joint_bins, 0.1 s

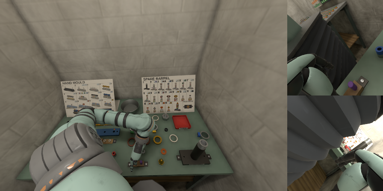R joints -48 20 -5 131 89 -59 -66, 154 -175 13, 24 27 -93, 51 78 36, 81, tips 13 -10 103, 18 89 104, 3 90 105. L joints 15 62 -38 133 131 -120 -42, 172 245 84, -7 13 -99, 85 53 1, 61, tips 13 10 103, 13 -89 104, 5 -37 63. Torso joints 299. Base. Head 45 36. Camera 88 63 639, 53 57 -63, 70 -71 -5

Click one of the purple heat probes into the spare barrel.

128 128 128 128 128 128 128 255 128 128 128 128 128 128 128 128 128 127 128 128 129 128 128 127 193 128 128 128 128 128 128 128 128 128 128 128 128 128 128 128
